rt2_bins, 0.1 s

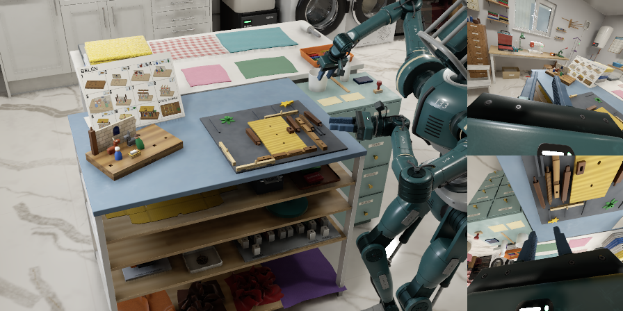R 310 -520 257, 13 -46 -88, 97 26 0, 34. L 454 12 348, 97 -26 1, -26 -97 -1, 30. Base. Camera 1015 1455 1225, -13 -82 -55, -99 16 0

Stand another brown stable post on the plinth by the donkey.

0 128 128 128 128 128 128 177 128 128 128 128 128 128 184 120 127 128
